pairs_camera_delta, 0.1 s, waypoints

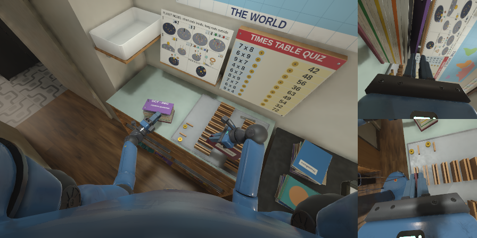R 171 95 731, -51 17 84, 53 -71 47, 9. L -123 -26 892, 63 -68 37, -1 -48 -88, 13. Base. Camera 857, 0 -52 -85

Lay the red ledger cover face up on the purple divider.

R: position x=-64 y=-49 z=+18 rotation rx=-7.6 ry=-10.6 rz=+4.0 grip=-8 | L: position x=+25 y=+29 z=-38 rotation rx=+14.6 ry=+5.2 rz=+5.6 grip=+19 | base forward=+0 left=+0 turn_left=+0.0
